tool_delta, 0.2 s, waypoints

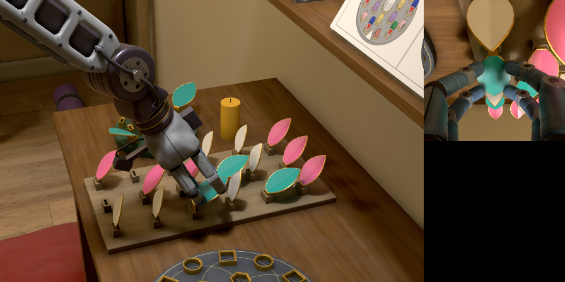R -11 610 861, 46 87 17, -34 0 94, 24, tips 18 -20 146, 18 21 146, -18 20 146, -18 -21 147. Base. Camera 678, 0 52 85, 100 0 0

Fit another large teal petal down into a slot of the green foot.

R483522464507506522485t500503499i500492498m500493498r500507498
